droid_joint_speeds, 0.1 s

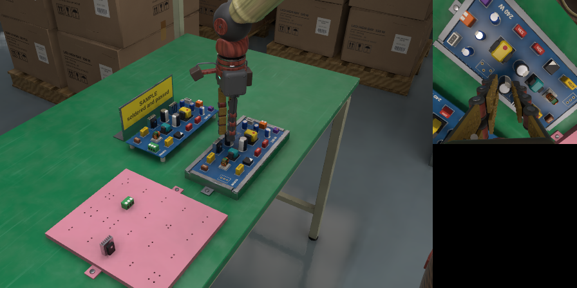R joints -2 38 27 70 0 45 126, 713 19 66, 0 0 -100, -82 57 0, 22. Torso joints 246. Camera 169 679 659, 53 -60 -60, -74 -67 1

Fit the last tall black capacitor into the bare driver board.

[0.01, -0.01, 0.01, 0.01, 0.00, -0.01, -0.01, 0.73, 0.000]
